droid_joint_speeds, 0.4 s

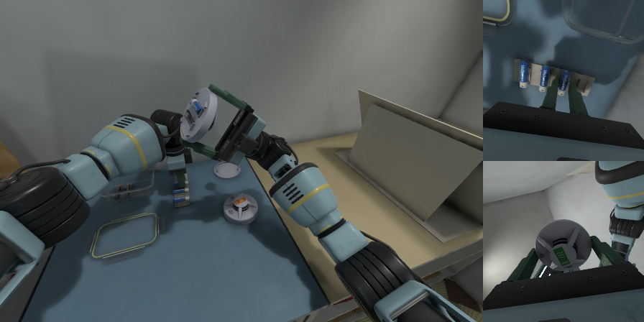R joints 83 -2 -34 64 -29 70 12, 542 75 319, -32 73 61, -26 55 -79, 99. L joints 110 13 -78 39 -104 90 -49, 687 200 24, -1 1 -100, 96 27 0, 21. Torso joints 376. Base. Camera 212 0 471, 79 0 -61, 0 -100 0

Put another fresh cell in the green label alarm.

[0.00, 0.00, 0.00, 0.00, 0.00, 0.00, 0.00, 0.19, 0.00, 0.00, 0.00, -0.01, 0.00, 0.00, 0.00, 1.00, 0.000, 0.000, 0.000, 0.000]
